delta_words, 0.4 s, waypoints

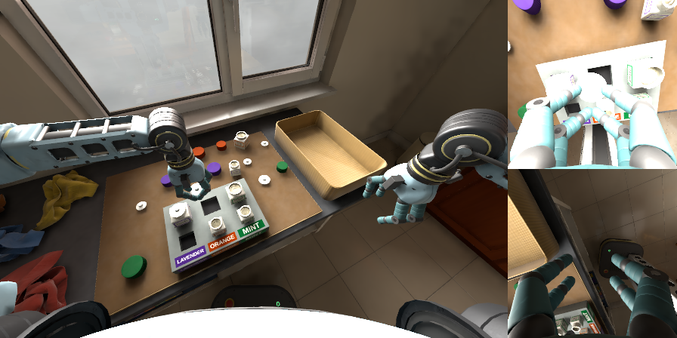R 321 388 196, 0 100 0, 9 0 -100, 53, tips 19 -35 131, 19 34 131, -19 34 131, -19 -34 131. L -168 428 261, -1 100 -1, 97 1 24, 26, tips 19 19 131, 19 -23 131, -19 -6 130, -19 6 130. Base. Head 0 51. Camera 582, 0 78 63, 100 0 0

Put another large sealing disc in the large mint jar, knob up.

R right 0 tipaway 0 open 1i500500500m500501500r500499500 L right 100 down 26 away 29 tipright 1 close 15t500493498i500511497m500508496r500492496 B500500500
